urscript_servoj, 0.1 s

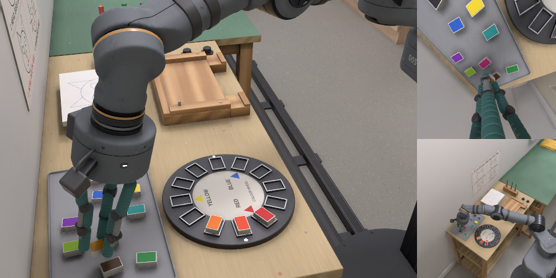R joints 28 -53 74 32 -24 71 87, 740 163 796, 24 4 -97, -95 -18 -25, 24. Torso joints 691. Camera 690 660 1321, -18 -79 -59, -98 22 0
servoj([0.4809, -0.9261, 1.2919, 0.5598, -0.4227, 1.2372, 1.5221])
rq_move(207)
set_torso([0.691])

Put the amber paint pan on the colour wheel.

servoj([0.7852, -1.2639, 1.2182, 0.7040, -0.3724, 1.1538, 1.4734])
rq_move(212)
set_torso([0.692])
